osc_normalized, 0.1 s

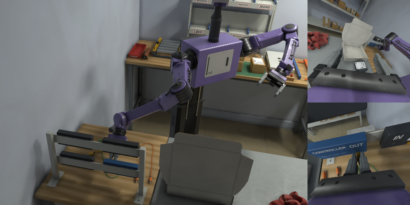R 296 -763 115, 56 -52 -64, -68 -73 0, 13. L 461 53 397, 31 -92 -25, -87 -38 32, 94. Base. Camera 1415 -1247 1222, -72 45 -53, 51 86 4

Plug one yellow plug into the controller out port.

[0.010, -0.013, 0.000, 0.000, 0.000, 0.000, 1.00, 0.000, 0.000, 0.000, 0.000, 0.000, 0.000, -1.00, 0.000, 0.000, 0.000]
